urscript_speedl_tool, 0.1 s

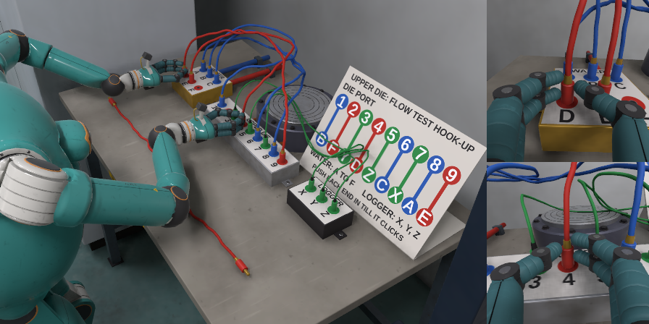R -17 886 1264, 87 3 49, 49 1 -87, 11, tips 0 -15 144, 12 12 146, -12 14 146. L -204 892 1544, 85 7 53, 53 1 -85, 13, tips 0 16 144, 12 -13 146, -12 -15 146. Base. Camera 1830, 0 64 77, 100 0 0

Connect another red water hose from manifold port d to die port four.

speedl(in_tool([0.069, 0.038, -0.117, 0.00, 0.00, 0.00]), a=5) # right
rq_move(207) # right
set_thumb([0.000, 0.000, 0.000]) # right
set_index([0.000, 0.000, 0.000]) # right
set_middle([0.000, 0.000, 0.000]) # right
speedl(in_tool([0.019, 0.004, -0.070, 0.00, 0.00, 0.00]), a=5) # left
rq_move(206) # left
set_thumb([0.000, 0.015, 0.003]) # left
set_index([0.000, 0.000, 0.000]) # left
set_middle([0.000, 0.000, 0.000]) # left
set_base([0.000, 0.000, 0.00])
